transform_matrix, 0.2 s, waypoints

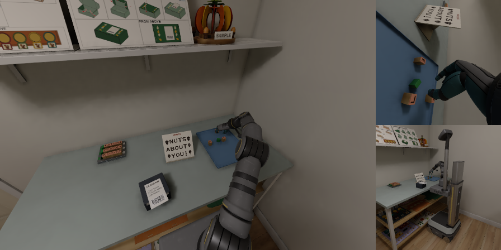R 559 -315 95, 36 -22 -91, 54 84 0, 16, tips 12 20 104, 13 60 106, 6 36 62. Base. Camera 20 127 676, 74 -28 -62, -36 -93 0
matrix: -0.764 0.538 0.357 0.559 0.489 0.843 -0.224 -0.315 -0.421 0.003 -0.907 0.095; gripper: 0.016; thumb: 0.012 0.020 0.104; index: 0.013 0.060 0.106; middle: 0.006 0.036 0.062
base: 0.000 0.000 0.000

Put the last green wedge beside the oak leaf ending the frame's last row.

matrix: -0.764 0.538 0.356 0.559 0.489 0.843 -0.225 -0.314 -0.421 0.002 -0.907 0.063; thumb: 0.012 0.019 0.104; index: 0.013 0.059 0.106; middle: 0.005 0.037 0.062
